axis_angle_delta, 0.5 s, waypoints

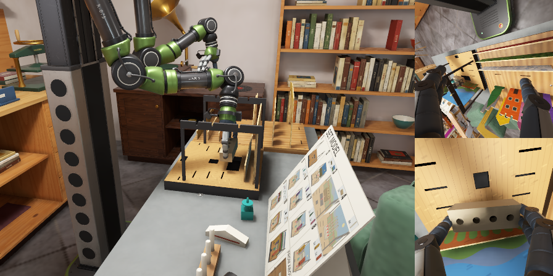R 480 -53 87, 4 10 -99, 5 99 11, 110, tips 0 -62 146, 12 65 147, -12 64 147. L 319 379 249, 0 -56 -83, 36 77 -52, 126, tips 0 75 146, 12 -74 147, -12 -75 147. Base. Camera 614 -1064 529, -19 91 -38, 98 21 0

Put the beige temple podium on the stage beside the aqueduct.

right position: 2.2 1.3 -3.3; rotation: -0.88 0.30 0.36 7.0; gripper: 9.5; thumb: 0.0 3.2 0.2; index: 0.0 -3.0 0.2; middle: 0.0 -2.9 0.2
left position: -0.1 0.1 0.0; thumb: 0.0 0.0 0.0; index: 0.0 0.0 0.0; middle: 0.0 0.0 0.0
base: 0.0 0.0 0.0
